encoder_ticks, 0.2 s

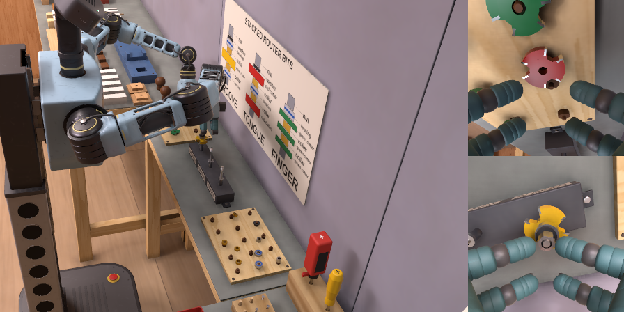R joints 103 -2 -107 71 109 -79 -10, 473 69 102, 0 0 -100, 20 98 0, 14, tips 19 -15 109, 19 15 109, -19 14 109, -19 -14 109. L joints 100 67 -115 91 -63 70 0, 472 315 41, -5 -38 -92, 97 -24 4, 35, tips 19 26 110, 19 -25 110, -19 -25 109, -19 25 109. Torso joints 652. Base. Camera 6 -1347 1044, 31 76 -57, 94 -32 9
3225,2030,831,2857,3285,1153,1938,14,19,-15,109,19,15,109,-19,14,109,-19,-14,109,3184,2815,737,3079,1330,2840,2047,35,19,26,110,19,-25,110,-19,-25,109,-19,25,109,652,0,0,2048

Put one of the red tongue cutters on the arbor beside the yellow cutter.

3203,2014,861,2839,3255,1136,1527,13,19,-15,109,19,14,109,-19,14,109,-19,-15,109,3184,2816,737,3080,1330,2841,2048,35,19,25,110,19,-25,110,-19,-25,109,-19,25,109,651,0,0,2048
